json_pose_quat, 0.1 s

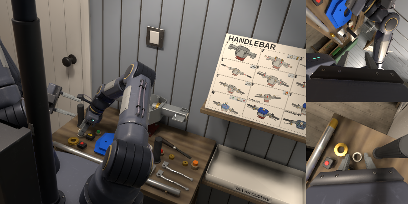R 438 225 31, -25 43 -87, 87 50 0, 44. L 321 164 234, 38 -87 -32, 64 0 77, 50. Base. Camera -473 -458 850, 81 31 -50, 40 -91 9
{"right": {"position": [0.438, 0.225, 0.031], "rotation": [0.225, -0.483, -0.836, -0.128], "gripper": 0.044}, "left": {"position": [0.321, 0.164, 0.234], "rotation": [0.580, 0.705, 0.402, -0.064], "gripper": 0.050}, "base": [0.000, 0.000, 0.000]}

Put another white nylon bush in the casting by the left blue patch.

{"right": {"position": [0.439, 0.225, 0.028], "rotation": [0.225, -0.484, -0.836, -0.127], "gripper": 0.004}, "left": {"rotation": [0.580, 0.706, 0.402, -0.064]}}
